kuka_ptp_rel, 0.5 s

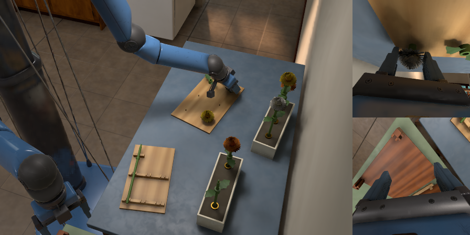R joints 0 0 112 0 -108 11, 441 -216 210, 7 0 -100, 20 98 1, 94. L joints 47 12 58 -28 -43 50, 368 636 36, 8 57 -82, -99 15 0, 53. Torso joints 845. Base. Camera 905 -324 1048, -44 50 -75, 75 66 0

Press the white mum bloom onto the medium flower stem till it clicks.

R: PTP_REL {A1 0.06, A2 -0.03, A3 0.03, A4 0.02, A5 0.01, A6 -0.05}
L: PTP_REL {A1 -0.43, A2 -2.21, A3 6.19, A4 2.25, A5 -3.17, A6 -3.54}
L: GRIP(47.1)
